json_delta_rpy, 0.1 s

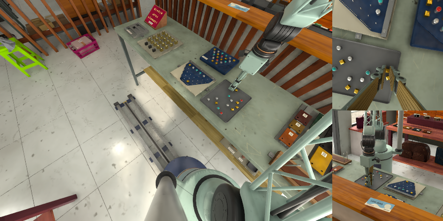R 655 114 889, 0 0 -100, 97 -25 0, 13. Camera 34 243 1457, 38 24 -89, 52 -85 0

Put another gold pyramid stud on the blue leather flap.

{"arm": {"grip": 0.00}}
